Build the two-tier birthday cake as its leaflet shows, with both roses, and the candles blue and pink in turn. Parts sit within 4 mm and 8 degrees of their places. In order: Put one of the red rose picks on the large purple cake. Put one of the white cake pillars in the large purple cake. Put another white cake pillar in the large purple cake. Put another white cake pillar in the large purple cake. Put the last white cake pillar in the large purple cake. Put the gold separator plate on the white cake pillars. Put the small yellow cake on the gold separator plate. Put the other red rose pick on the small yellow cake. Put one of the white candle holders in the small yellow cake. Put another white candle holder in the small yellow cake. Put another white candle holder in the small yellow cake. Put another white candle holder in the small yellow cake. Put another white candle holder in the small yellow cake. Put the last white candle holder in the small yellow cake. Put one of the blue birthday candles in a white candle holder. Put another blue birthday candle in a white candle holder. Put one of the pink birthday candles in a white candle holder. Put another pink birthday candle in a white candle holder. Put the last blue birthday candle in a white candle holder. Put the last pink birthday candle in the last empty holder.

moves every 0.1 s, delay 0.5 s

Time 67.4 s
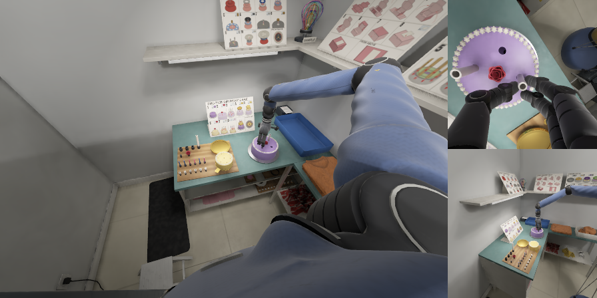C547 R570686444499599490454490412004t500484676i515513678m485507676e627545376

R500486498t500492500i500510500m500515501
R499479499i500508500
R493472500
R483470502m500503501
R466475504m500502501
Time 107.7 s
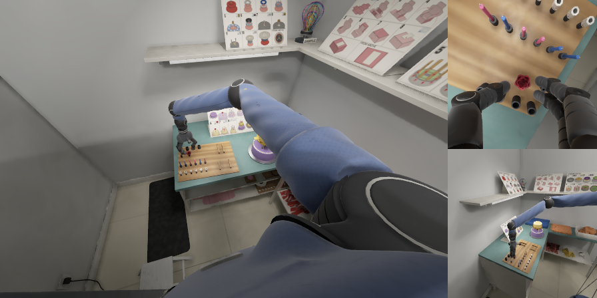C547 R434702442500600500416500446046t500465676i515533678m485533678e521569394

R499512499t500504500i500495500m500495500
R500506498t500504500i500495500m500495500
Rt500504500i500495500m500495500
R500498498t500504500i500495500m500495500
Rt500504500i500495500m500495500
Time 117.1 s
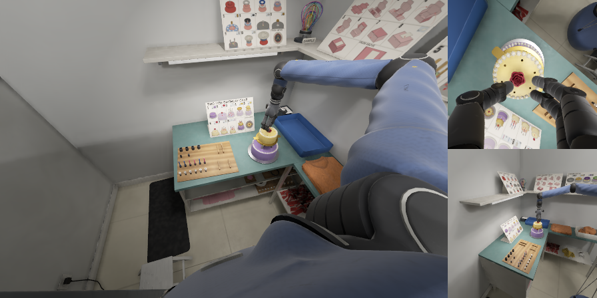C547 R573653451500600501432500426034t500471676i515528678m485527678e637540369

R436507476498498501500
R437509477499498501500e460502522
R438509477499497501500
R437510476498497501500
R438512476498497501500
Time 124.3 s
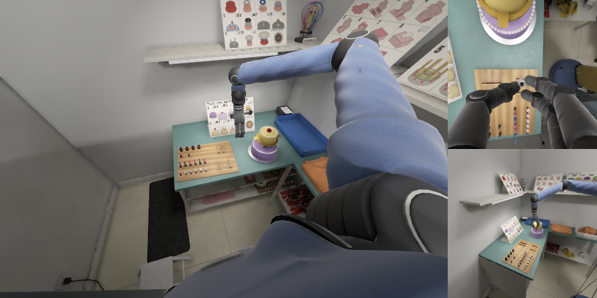C547 R528654434506599492518491402004t500484676i515513678m485508677e606530387

R564495520501493499500e523503485
R561498519501494499500e518504488
R552505516
R539510512
R522514507501499499500
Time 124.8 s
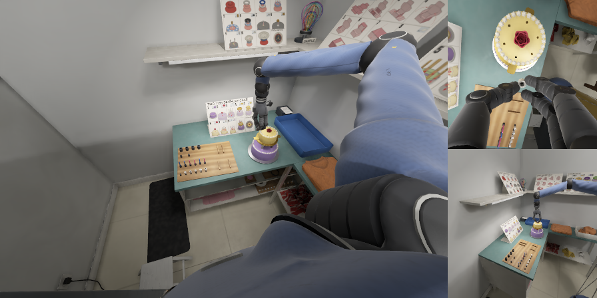C547 R565649446508599493541490409004t500484676i515513678m485508677e627529375

R508514502
R500509499
hold
hold
hold
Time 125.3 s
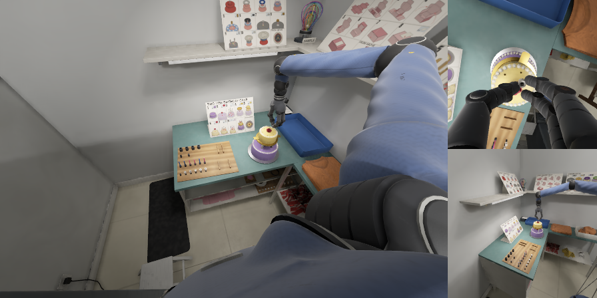C547 R588652454508599494546490412004t500484676i515513678m485508677e633531371

hold
hold
R498498498
hold
hold
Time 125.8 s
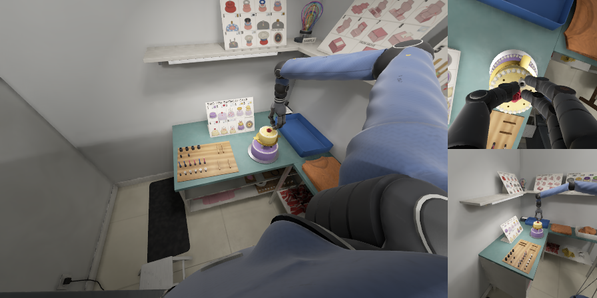C547 R589655455509599494547491412004t500484676i515513678m485508677e634533371

hold
R500498498
R501500498
R501502497
R500504497
R500504497
R500503498
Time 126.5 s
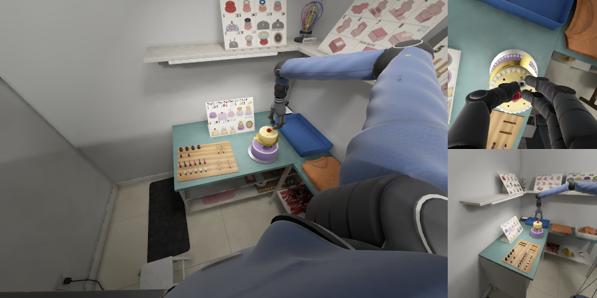C547 R589655454509599494547491412004t500484676i515513678m485508677e634533371

R500503498
R499503498
R499503498
R499503499
R500503499
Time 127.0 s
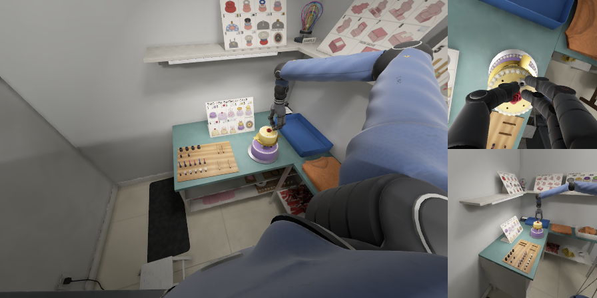C547 R589657454509599494547491412004t500484676i515513678m485508677e634534371

R500503498
R500503498
hold
hold
hold
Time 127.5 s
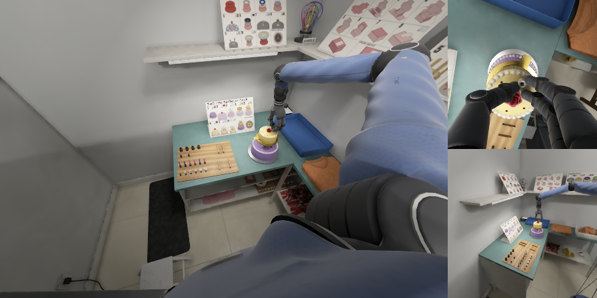C547 R589660454509599494547491412004t500484676i515513678m485508677e633535371

hold
Ri500496499
R499497498t500501500i500498500
Rt500499500i500501500m500501500
Rt500498500i500502500m500502500
R500497498t500497500i500503499m500504500
R500494498t500496500i500504500m500505500
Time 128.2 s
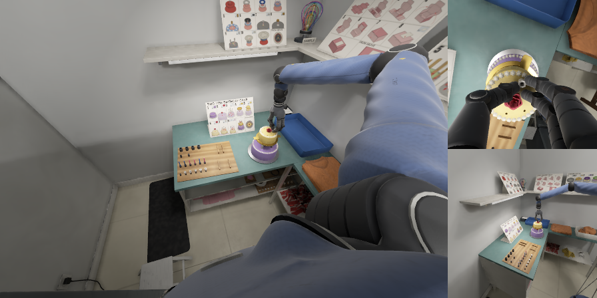C547 R589662454509599494547491412004t500484676i515513678m485508677e633536372

R500487498t500491500i500510500m500514501
R497481498t500493500m500513501e496492502
R486481494e493491504
R471484489i500502499
R456492483m500502500
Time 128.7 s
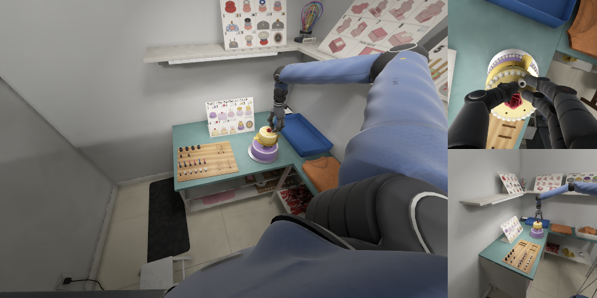C547 R589661454509599494547491412008t500482676i515515679m485510677e633535371

R445497479
R439501477
R437504476e471498519
R437506476e468498520
R439506477499499501500e468500519
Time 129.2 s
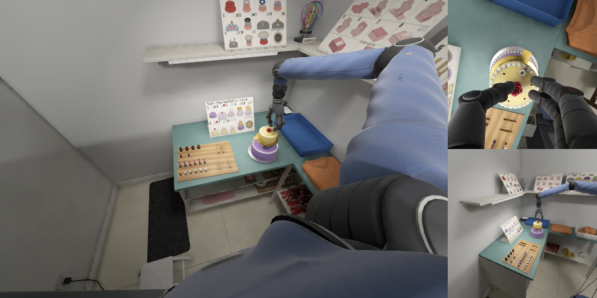C547 R584654452509599495547491412027t500474676i515525679m485524678e633532371

R439507476e466503519
R438508477500499501500e461503520
R438509476500499500500
R438510476500498501500
R438511477
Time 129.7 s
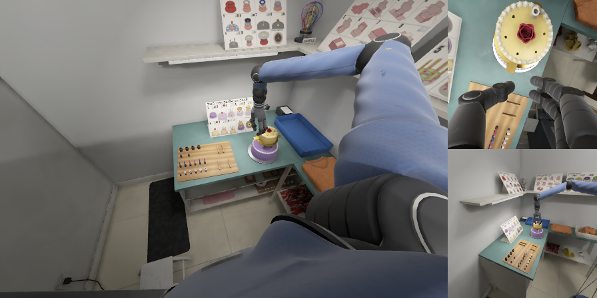C547 R553656441510599495547491412028t500474676i515524678m485524678e621531379

R438512477500499501500e453508517
R438513476e450506516
R440512477500499500500
R439514477500498501500
R439516477
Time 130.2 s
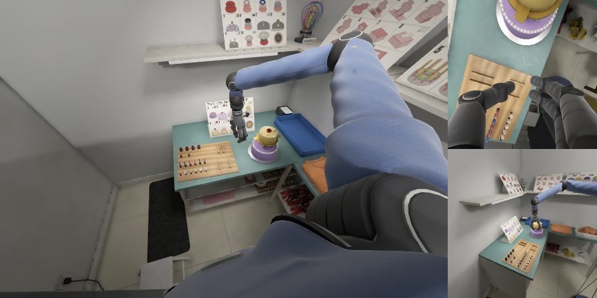C547 R522661430510599495549491413028t500474676i515524678m485524678e601531389

R440517477500499501500e445516508
R441518478e445516506
R442520477500499500500e445519504
R441522478500499501500e444521501
R442526477
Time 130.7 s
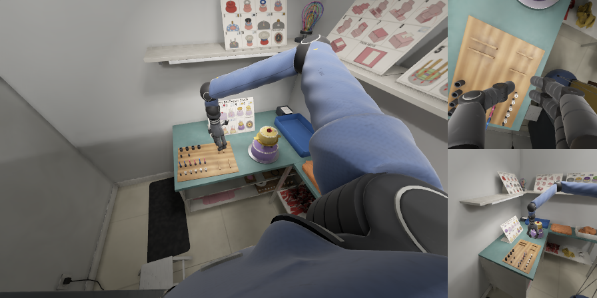C547 R487669417510599495551491414028t500474676i515524678m485524678e570537398

R444527479501499501500
R449531480
R455535482
R467536487
R479533491e474523492
